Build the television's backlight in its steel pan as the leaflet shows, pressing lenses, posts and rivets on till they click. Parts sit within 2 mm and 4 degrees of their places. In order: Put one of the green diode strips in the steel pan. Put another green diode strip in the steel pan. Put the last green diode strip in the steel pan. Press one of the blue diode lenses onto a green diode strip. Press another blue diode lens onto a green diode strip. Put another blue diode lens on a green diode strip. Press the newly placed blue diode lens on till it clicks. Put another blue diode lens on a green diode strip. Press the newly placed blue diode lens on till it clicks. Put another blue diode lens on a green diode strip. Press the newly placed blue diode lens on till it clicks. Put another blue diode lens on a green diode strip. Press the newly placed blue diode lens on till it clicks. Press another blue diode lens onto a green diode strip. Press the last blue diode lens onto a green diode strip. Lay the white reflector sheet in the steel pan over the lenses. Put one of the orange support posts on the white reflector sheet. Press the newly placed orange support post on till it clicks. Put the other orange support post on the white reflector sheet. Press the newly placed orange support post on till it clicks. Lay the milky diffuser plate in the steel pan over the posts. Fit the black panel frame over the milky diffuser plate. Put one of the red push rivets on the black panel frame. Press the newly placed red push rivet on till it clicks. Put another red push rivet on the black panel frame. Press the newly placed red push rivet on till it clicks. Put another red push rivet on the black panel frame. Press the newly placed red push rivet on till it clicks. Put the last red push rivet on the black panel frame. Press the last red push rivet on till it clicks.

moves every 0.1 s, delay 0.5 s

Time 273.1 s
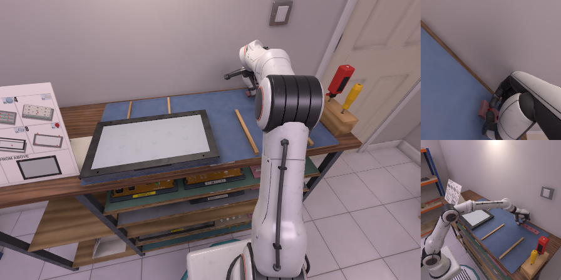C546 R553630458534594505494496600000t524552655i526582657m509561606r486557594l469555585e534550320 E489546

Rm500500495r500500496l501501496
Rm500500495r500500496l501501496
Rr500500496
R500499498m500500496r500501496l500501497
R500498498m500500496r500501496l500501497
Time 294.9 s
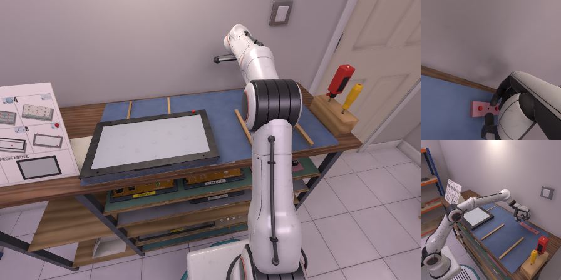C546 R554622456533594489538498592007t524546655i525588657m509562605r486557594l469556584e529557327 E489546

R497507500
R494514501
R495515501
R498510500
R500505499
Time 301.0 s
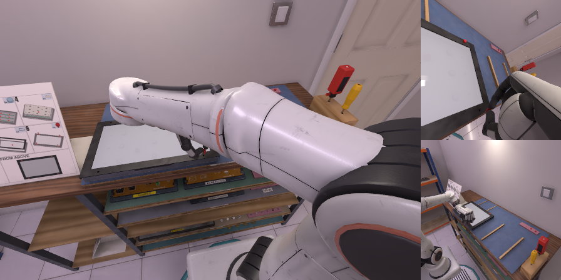C546 R495617349530594482563495577000t524552655i526579657m509563591r486560582l469559574e534532264 E489546

R501501501
hold
hold
hold
R503499499503500507500
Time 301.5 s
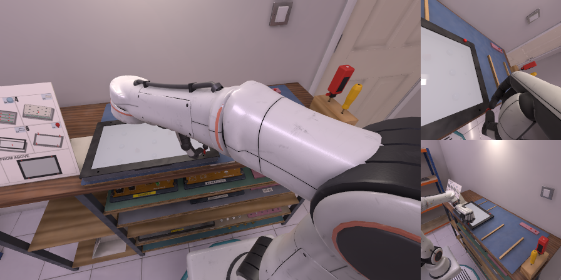C546 R495617349529594481564496577000t525552655i526579657m509563591r486560582l469559574e534532264 E489546

R505498499506500513500
R507497498507501516500
R506498498507500515500
R503499499504500510500
hold
hold
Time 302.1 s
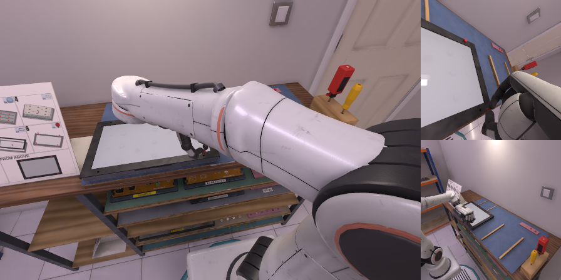C546 R495617349525595482564497577000t525552655i526579657m509563591r486560582l469559574e536532262 E489546

R501499500
R501500500
R498506502
R496511504
R497510503
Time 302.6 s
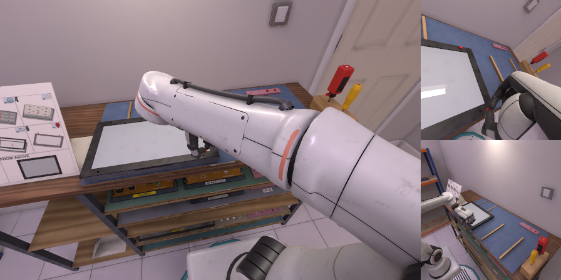C546 R496617349505599490564504577000t525552655i526579657m509563591r486560582l469559574e545535252 E489546

R499506501501500500500
R501503500
R501503499t500504498
R501503500
R500503500
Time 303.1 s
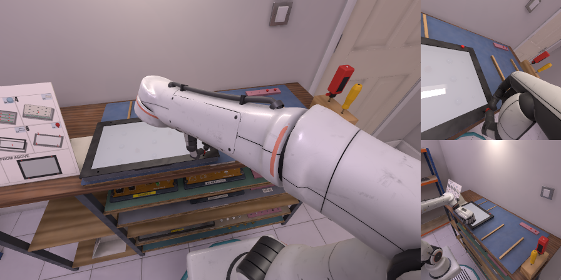C546 R495620350506599490564504577000t525552655i526579657m509563591r486560582l469559574e544534253 E489546

R500503500
R501503500t499502499i500497499
hold
Rt500502500
hold
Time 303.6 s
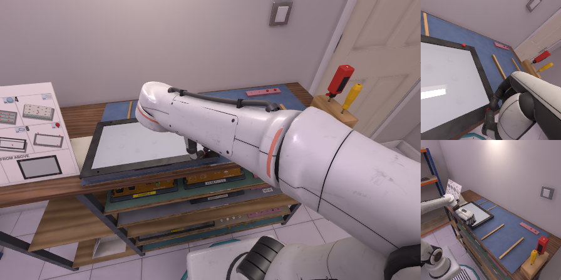C546 R495622350506599491564503577000t525553655i526578657m509563591r486560582l469559574e544534254 E489546

hold
Rt500500499i500500501m500500501l501500501
Rt499496500i499505501m500498504r500498503l501498503
Rt500492501i499510502m500499510r500498509l501498504
Rt500492501i499511501m500499507r500498506l501498508
Ri499509501r500499504l500499507
Ri499504500m499500503r500500503l500499505
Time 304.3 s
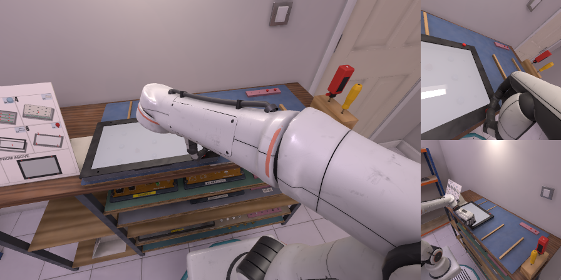C546 R495623350505599491564503577000t525556654i527575655m509563591r486560582l469559574e543534254 E489546

Rr500500503
Ri500499500m500500503r500500503
R500497500i500499500m500500503r500500503
R500493500m500500503l500500501
R501487500m500501503
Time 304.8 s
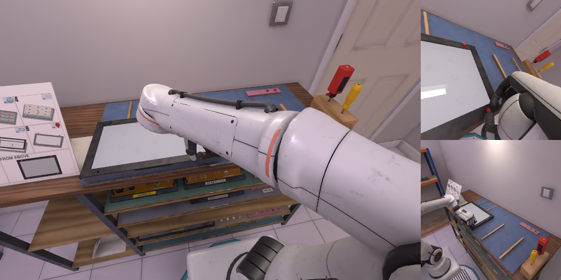C546 R495623350506599491564503577005t525548654i525587656m509561600r486557590l470556583e544534254 E489546

R501480500
R501482500m500501501
R500492500
R500499500
hold
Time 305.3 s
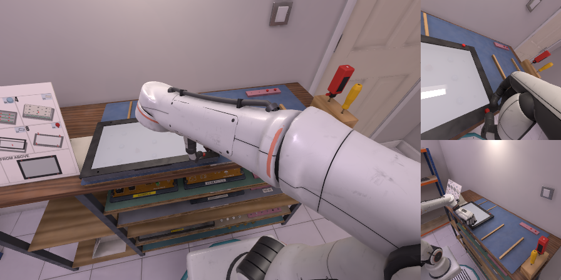C546 R495621350506599491564503577006t525547654i525587657m509561604r486557594l469555585e544534254 E489546

hold
R497503495503500501500
R494506491507500502500
R494509489508501502500
R495510490507501501500
R496507495504501501500
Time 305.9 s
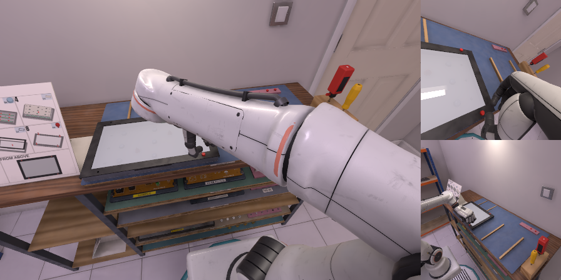C546 R495616350505599491564503577006t525547654i525587657m509562605r486557594l469555585e545534253 E489546

R499502499
hold
hold
R501504500
R501509500
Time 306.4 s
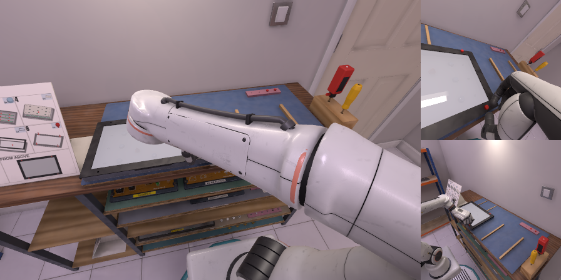C546 R492620347504600502565496576006t525547654i525587657m509562605r486557594l469555585e550536251 E489546

R501511500
R500510500
R500510500
R500514499
R500517499i499502503
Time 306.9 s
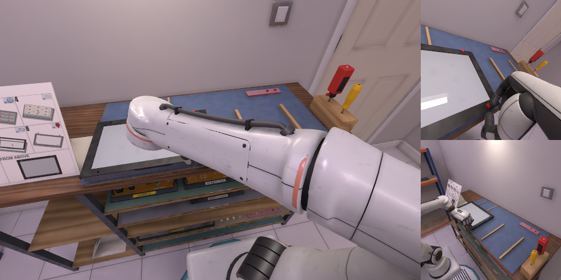C546 R491621346503600503565496576006t525547654i525587657m509562605r486557594l469555585e550536251 E489546

R500520499i499503505
R499520498i499504507
Ri498505509
R499513498i498505510
R499506498i498506511
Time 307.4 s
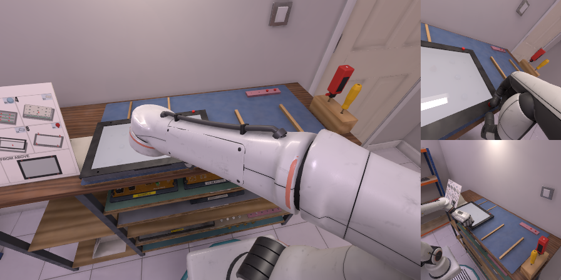C546 R491625347503600504565495576005t525547654i526585653m509562606r486557594l469555585e549535252 E489546

R499500498i498507511
R500495498i498508510
R501497499i498508507
R501500500i498507504
Ri498506502
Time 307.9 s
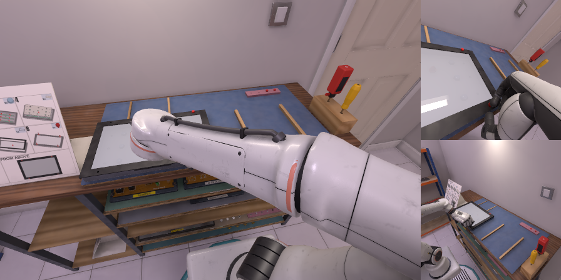C546 R492625348503600506565493576004t525547654i526584652m509562606r486557594l469555585e549535252 E489546

hold
Ri499506500
hold
R503500502i499505500
R509495512499498499500i499502499
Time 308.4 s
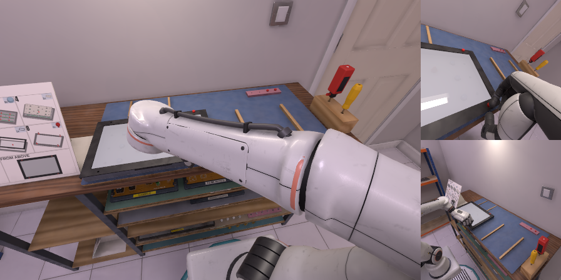C546 R491622347503600504565495576006t525547654i525586661m509562606r486557594l469555585e550535252 E489546

R517489524499495498500
R525490534498494498500i501496497
R530494541498493498500i501495498
R532498545499492497500
R532499545500492496500
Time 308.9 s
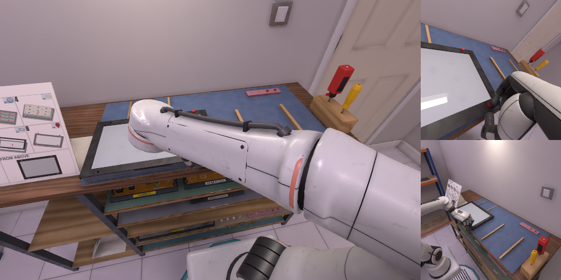C546 R492622347503600503565496576008t525547654i524591660m509562606r486557594l469555585e550535252 E489546

R532500544500492496500
R532500544501492496500
R533500545501492496500
R532500544501492496500
R532500544501492496500
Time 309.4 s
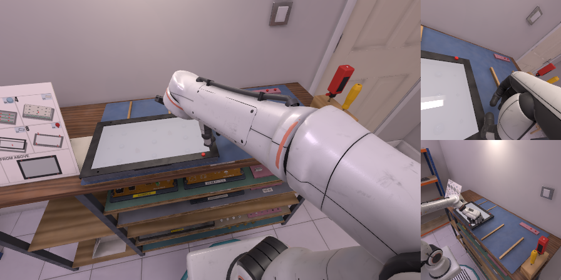C546 R507619368507600498554498584006t525547654i525587657m509562606r486557594l469555585e542534250 E489546

R532500545501492496500
R532500545501492496500
R532500545501492495500
R532500544501492495500
R532501544501492496500
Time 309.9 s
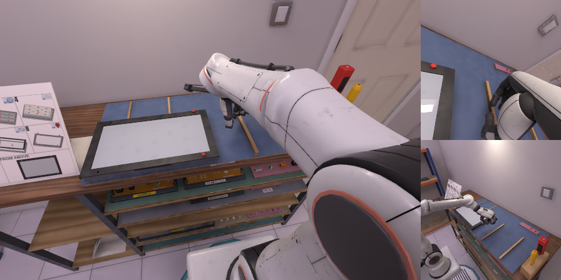C546 R524620392514599497540498592006t525547654i525587657m509562606r486557594l469555585e533532262 E489546

R532500544501492496500
R532500544501492496500
R532500543501492496500
R532500543502492496500
R532500544502492496500
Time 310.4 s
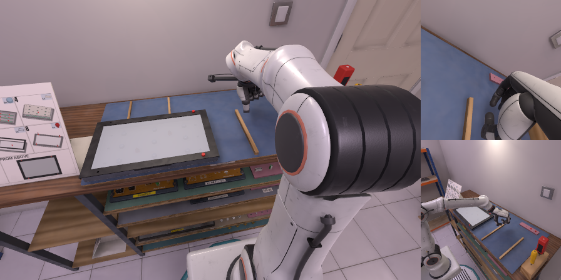C546 R542620416521598497525498597006t525547654i525587657m509562606r486557594l469555585e530534281 E489546

R532501543502492495500
R531501543502492495500
R530502541502492496500
R524504533502493497500
R518505524502495498500
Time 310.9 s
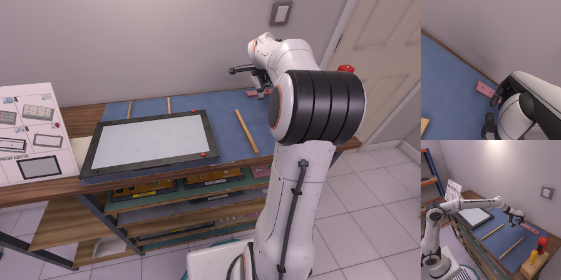C546 R559621440528596499510498599006t525547654i525587657m509562606r486557594l469555585e534540303 E489546

R509502513
R502500504502499499500
R499498500
hold
hold
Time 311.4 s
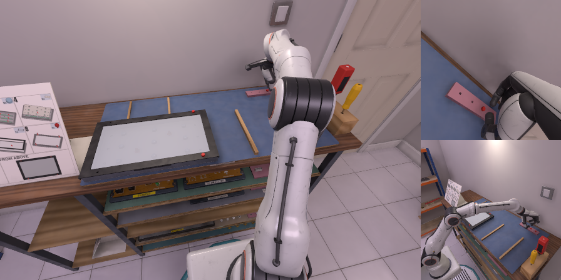C546 R575623461534594503496498600006t525547654i525587657m509562606r486557594l469555585e541553322 E489546

hold
R499498499
R498498498
hold
hold
hold
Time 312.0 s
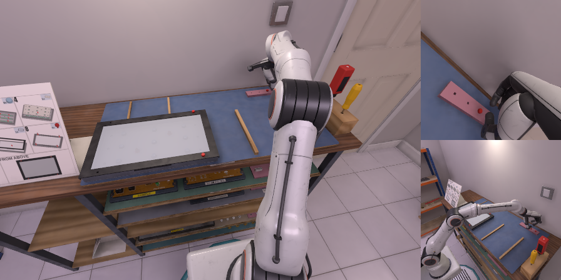C546 R576624463534594506494496600006t525547654i525587657m509562606r486557594l469555585e542555325 E489546

R497507498
R494514497
R494515498
R497510499
R499506499
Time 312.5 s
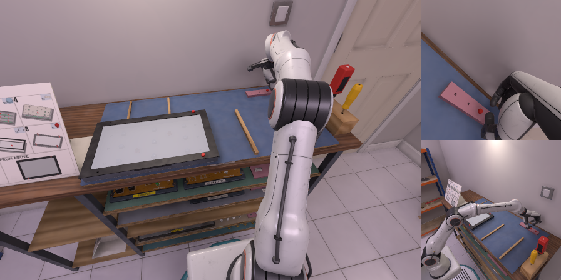C546 R576623463534594506494496600006t525547654i525587657m509562606r486557594l469555585e542555324 E489546

R500503499
hold
hold
Rt500501500i500497499
R500499499t500503500i501494499
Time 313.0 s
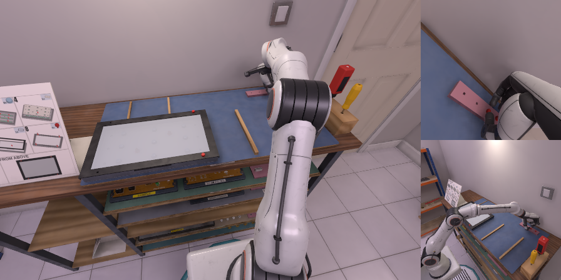C546 R574630463535594506494496600006t525547654i525587657m509562606r486557594l469555585e541555324 E489546

Ri501495500
Rt500504500i501495500
Ri500495500
Rt500503500i500495500
Rt500503500i499500500
Rt500500499i500498498m500500499r500500499l501500499
Rt500502498i501496497m500500496r500500496l501501497
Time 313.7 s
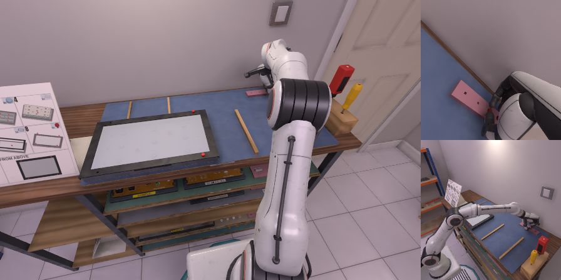C546 R574630463535594506494496600002t525549654i526582656m509562606r486557594l469555585e541555325 E489546

Rm500499495l501501496
Rm500500495r500500496l501501496
Ri500497499m500500495r500500496l500500496
Rt500502499m500500496r500500496
Rm500500496r499501497l500501497
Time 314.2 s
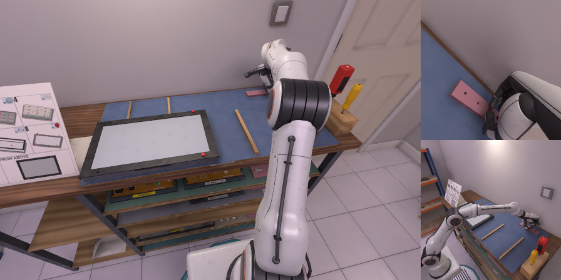C546 R574630463534594506494496600000t524552655i526580657m509562606r486557594l469555585e541555325 E489546

hold
Rm500501499r499502498
Rt501503499i501496498m500501499r500502498l500500499
R500497498m500501498r500501497l500500498
R500495498m500501497r500501497l500501498
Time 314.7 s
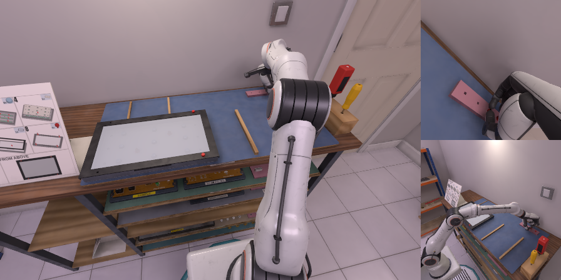C546 R574630463534594506494496600000t524551654i526579657m509562598r486557587l470556579e541555325 E489546

R500493499
R500491499t500501499i500497499m500500499
R499489498t500501500i500498500m500499501r500500501l501499501
R494483495
R488478490t500500501i500500501m499499513r500498511l501497510
R476478481t499504501i500498501
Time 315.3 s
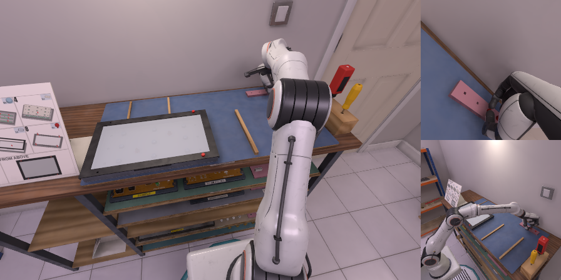C546 R574629462534594506494496600000t525552654i526579657m509563593r486559583l469558575e541555324 E489546

R466484472
R460490467t500504500
R469495474t500501499i500498499
R485498487t501502499i501496498m500500497r500500497l501501497
Rm500500496r500500496l501500496
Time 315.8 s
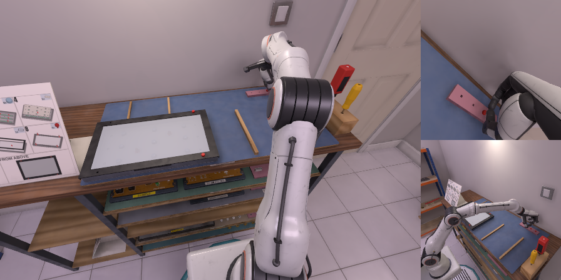C546 R571622461534594506494496600000t525554654i527576656m509562596r486558586l470557578e540552321 E489546

Rm500500495r500500496l501500496
Rt500502499m500500496r500501496l500501497
R501499499i500498499r500500497l500501498
R510501505t500500499i500500499m500500499r500500499
R523504512t500495500i499506500m500500503r500500503l500500502
